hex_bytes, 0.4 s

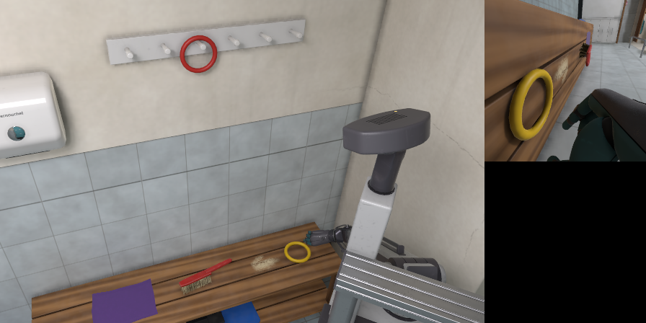R 405 1663 1518, -34 61 71, -91 0 -42, 22, tips 15 19 122, 15 75 123, 6 36 86, -8 32 78, -18 33 70. Camera 1750, 2 61 79, 100 -3 0

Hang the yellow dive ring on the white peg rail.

96E7F2978800800800C2D800800800800800800800800800800800800800800800
